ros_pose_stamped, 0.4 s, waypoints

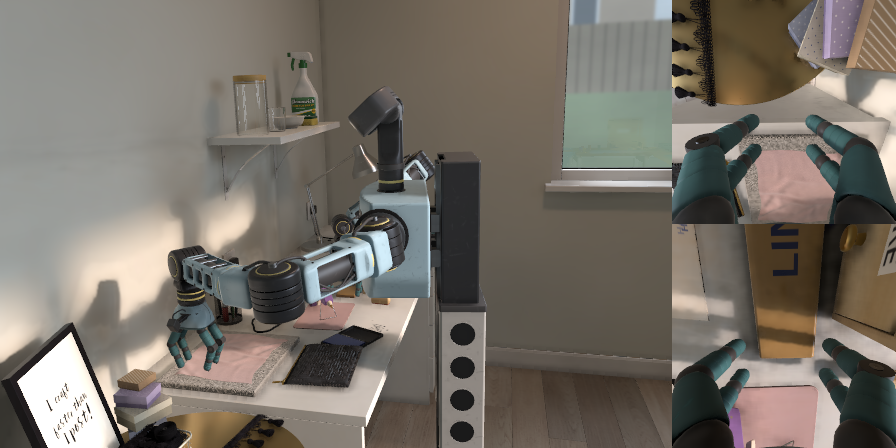R 227 -459 26, 0 1 -100, -99 13 0, 79, tips 19 -48 131, 19 48 131, -19 48 131, -19 -48 131. L 475 255 117, 0 0 -100, 99 -17 0, 47, tips 19 30 131, 19 -33 132, -19 -33 132, -19 33 132. Base. Camera 8 1431 693, 12 -97 -23, -99 -12 -4
right_pose: {position: {x: 0.2272, y: -0.4589, z: 0.0259}, orientation: {x: -0.661, y: 0.751, z: 0.003, w: 0.001}}
right_gripper: {position: 0.0795}
right_thumb: {thumb_x: 0.0186, thumb_y: -0.0478, thumb_z: 0.1311}
right_index: {index_x: 0.0186, index_y: 0.0479, index_z: 0.1310}
right_middle: {middle_x: -0.0186, middle_y: 0.0479, middle_z: 0.1310}
right_ring: {ring_x: -0.0186, ring_y: -0.0479, ring_z: 0.1310}
left_pose: {position: {x: 0.4747, y: 0.2547, z: 0.1174}, orientation: {x: 0.765, y: 0.644, z: 0.000, w: 0.002}}
left_gripper: {position: 0.0473}
left_thumb: {thumb_x: 0.0186, thumb_y: 0.0300, thumb_z: 0.1315}
left_index: {index_x: 0.0186, index_y: -0.0335, index_z: 0.1315}
left_middle: {middle_x: -0.0186, middle_y: -0.0335, middle_z: 0.1315}
left_ring: {ring_x: -0.0186, ring_y: 0.0335, ring_z: 0.1315}
base: {forward: 0.0000, left: 0.0000, turn_left: 0.000}

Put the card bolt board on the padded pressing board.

right_pose: {position: {x: 0.2352, y: -0.4594, z: 0.0077}, orientation: {x: -0.661, y: 0.751, z: 0.001, w: 0.001}}
right_gripper: {position: 0.0798}
right_thumb: {thumb_x: 0.0186, thumb_y: -0.0479, thumb_z: 0.1306}
right_index: {index_x: 0.0186, index_y: 0.0479, index_z: 0.1307}
right_middle: {middle_x: -0.0186, middle_y: 0.0479, middle_z: 0.1307}
right_ring: {ring_x: -0.0186, ring_y: -0.0479, ring_z: 0.1307}
left_pose: {position: {x: 0.4741, y: 0.2556, z: 0.1176}, orientation: {x: 0.765, y: 0.644, z: 0.000, w: 0.002}}
left_gripper: {position: 0.0250}
left_thumb: {thumb_x: 0.0186, thumb_y: 0.0198, thumb_z: 0.1305}
left_index: {index_x: 0.0186, index_y: -0.0219, index_z: 0.1306}
left_middle: {middle_x: -0.0186, middle_y: -0.0220, middle_z: 0.1306}
left_ring: {ring_x: -0.0186, ring_y: 0.0219, ring_z: 0.1306}
base: {forward: 0.0001, left: 0.0000, turn_left: 0.000}
